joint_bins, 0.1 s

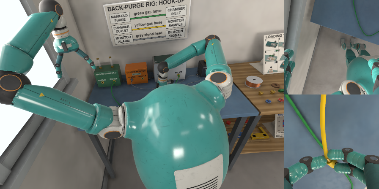R joints 109 58 -93 126 94 -66 -99, 357 -89 52, -1 8 -100, -99 -15 -1, 5, tips 0 -16 130, 12 2 130, -12 11 128. L joints 29 135 23 98 -37 112 -58, 280 338 427, 0 0 -100, 0 -100 0, 126, tips 0 75 145, 12 -74 147, -12 -74 147. Torso joints 457. Base. Camera -378 199 723, 77 -16 -62, -29 -95 -10

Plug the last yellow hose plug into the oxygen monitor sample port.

129 129 129 128 130 127 127 0 128 129 128 128 128 128 128 128 128 128 128 128 128 128 128 128 255 128 128 128 128 128 128 128 128 128 128 128 128 128
